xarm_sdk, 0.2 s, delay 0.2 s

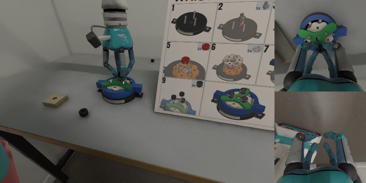R -155 -412 451, -1 0 -100, -89 45 1, 30, tips 0 -22 123, 21 0 123, 0 22 123, -21 0 123. L 373 269 886, 0 0 -100, -82 57 0, 18, tips 0 16 124, 16 0 123, 0 -16 124, -15 0 124. Base. Head 34 34. Camera 150 50 1021, 68 47 -57, 56 -83 0
right.set_servo_cartesian([-154.5, -411.9, 451.0, 179.2, -0.4, -116.5])
right.set_gripper_position(202)
right.move_thumb(0.0, -21.9, 123.3)
right.move_index(21.1, 0.0, 122.9)
right.move_middle(0.0, 21.5, 123.0)
right.move_ring(-21.1, 0.0, 122.9)
left.set_servo_cartesian([373.4, 268.7, 886.2, -179.9, 0.0, -124.5])
left.set_gripper_position(122)
left.move_thumb(0.0, 15.9, 123.8)
left.move_index(15.6, 0.0, 123.0)
left.move_middle(0.0, -15.6, 123.8)
left.move_ring(-15.3, 0.0, 123.7)
base.move(0.0, 0.0, 0.0)
head.move(34.4, 34.4)

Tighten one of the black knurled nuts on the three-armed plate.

right.set_servo_cartesian([-154.5, -411.7, 451.0, 179.2, -0.4, -116.5])
right.move_thumb(0.0, -22.0, 123.3)
right.move_index(21.4, 0.0, 123.3)
right.move_middle(0.0, 21.4, 123.7)
right.move_ring(-21.4, 0.0, 123.3)
left.set_servo_cartesian([373.8, 269.0, 888.5, -180.0, 0.1, -71.0])
left.set_gripper_position(182)
left.move_thumb(0.0, 19.3, 122.7)
left.move_index(20.8, 0.0, 122.7)
left.move_middle(0.0, -20.5, 122.7)
left.move_ring(-20.6, 0.0, 122.7)
head.move(34.3, 34.4)
